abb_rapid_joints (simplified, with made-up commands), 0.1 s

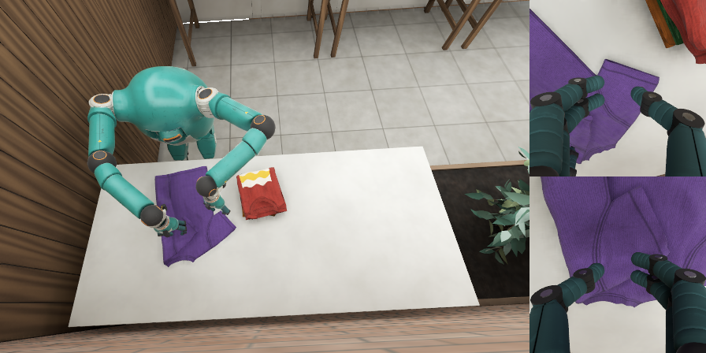R joints 132 18 -94 42 112 -85 -54, 610 69 869, 0 1 -100, -25 97 1, 30, tips 0 -24 145, 12 23 146, -12 22 147. L joints 127 79 -91 101 105 -84 -75, 529 254 898, 2 -1 -100, 55 84 0, 30, tips 0 24 146, 12 -23 147, -12 -23 147. Torso joints 356. Base. Camera 899 471 1963, -43 -2 -90, 4 100 -4
T_ROB_R: MoveAbsJ [131.5,17.9,-94.0,42.5,112.2,-85.4,-54.0], v10, fine, tool0;
T_ROB_R: g_MoveTo 29.6;
T_ROB_R: Set_thumb [0.0,-23.9,145.4];
T_ROB_R: Set_index [11.5,23.1,146.4];
T_ROB_R: Set_middle [-11.5,22.5,146.7];
T_ROB_L: MoveAbsJ [127.1,78.9,-90.7,101.4,105.5,-84.0,-74.6], v10, fine, tool0;
T_ROB_L: g_MoveTo 29.5;
T_ROB_L: Set_thumb [0.0,23.8,145.5];
T_ROB_L: Set_index [11.5,-22.9,146.6];
T_ROB_L: Set_middle [-11.5,-22.8,146.8];
Set_torso [356.1];
Set_base [0.0,0.0,0.0];

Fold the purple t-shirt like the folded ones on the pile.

T_ROB_R: MoveAbsJ [131.2,17.7,-94.1,41.7,112.1,-85.4,-54.2], v40, fine, tool0;
T_ROB_R: g_MoveTo 29.1;
T_ROB_R: Set_thumb [0.0,-23.8,145.4];
T_ROB_R: Set_index [11.5,22.4,146.3];
T_ROB_R: Set_middle [-11.5,22.6,146.6];
T_ROB_L: MoveAbsJ [127.7,78.4,-92.5,98.7,106.1,-83.1,-69.8], v150, fine, tool0;
T_ROB_L: g_MoveTo 29.7;
T_ROB_L: Set_thumb [0.0,23.9,145.5];
T_ROB_L: Set_index [11.5,-22.4,146.4];
T_ROB_L: Set_middle [-11.5,-22.1,146.7];
Set_base [0.1,0.2,0.0];
